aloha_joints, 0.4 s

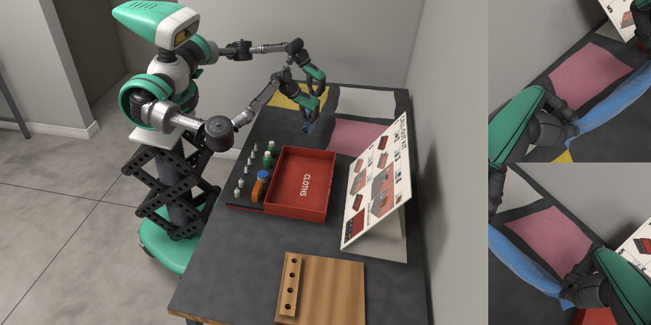R joints 87 16 -72 86 48 -80 59, 584 59 133, 0 8 -100, 99 16 1, 0, tips 15 38 126, 21 53 126, 4 53 127, -13 47 122, -28 49 109. L joints 66 56 -46 100 64 -73 25, 585 247 133, 0 -9 -100, -98 19 -2, 0, tips 16 -39 126, 23 -53 126, 4 -54 127, -13 -47 122, -28 -49 109. Torso joints 233. Base. Camera 722 -1254 975, -23 74 -63, 96 26 -5
[1.157, 0.986, -0.796, 1.751, 1.126, -1.268, 0.442, 0.00, 0.016, -0.039, 0.126, 0.023, -0.053, 0.126, 0.004, -0.054, 0.127, -0.013, -0.047, 0.122, -0.028, -0.049, 0.109, 1.514, 0.276, -1.260, 1.509, 0.846, -1.391, 1.029, 0.00, 0.015, 0.038, 0.126, 0.021, 0.053, 0.126, 0.004, 0.053, 0.127, -0.013, 0.047, 0.122, -0.028, 0.049, 0.109, 0.233, 0.000, 0.000, 0.000]

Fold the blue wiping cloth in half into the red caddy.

[1.126, 0.944, -0.820, 1.680, 1.087, -1.207, 0.413, 0.00, 0.018, -0.073, 0.110, 0.019, -0.035, 0.118, 0.005, -0.042, 0.121, -0.013, -0.047, 0.122, -0.028, -0.049, 0.109, 1.480, 0.256, -1.286, 1.430, 0.818, -1.315, 1.004, 0.00, 0.018, 0.073, 0.110, 0.019, 0.034, 0.118, 0.005, 0.042, 0.121, -0.013, 0.047, 0.122, -0.027, 0.050, 0.109, 0.233, 0.000, 0.000, 0.000]
